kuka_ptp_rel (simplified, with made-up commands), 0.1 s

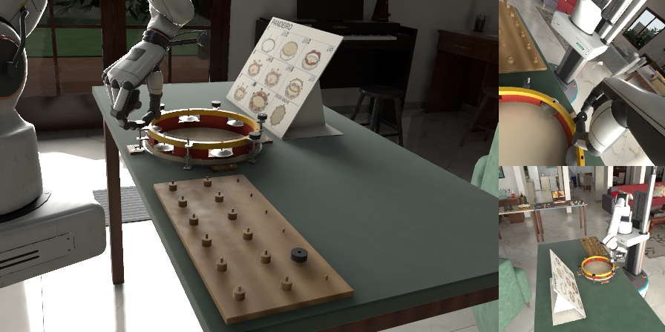R joints -35 46 78 -23 110 162, 464 316 55, 0 0 -100, -97 -24 0, 9, tips 24 45 154, 25 86 156, 9 64 89, -14 60 79, -31 60 72. Torso joints 489. Base. Camera -70 -664 426, 62 69 -38, 76 -65 6

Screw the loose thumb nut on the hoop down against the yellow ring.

PTP_REL {A1 -0.48, A2 0.17, A3 -0.30, A4 -1.41, A5 0.66, A6 -1.84}
GRIP(9.3)
SET_thumb({thumb_x -0.5, thumb_y -2.0, thumb_z 0.5})
SET_index({index_x 0.0, index_y 2.3, index_z 0.5})
SET_ring({ring_x 0.4, ring_y -1.4, ring_z 0.3})
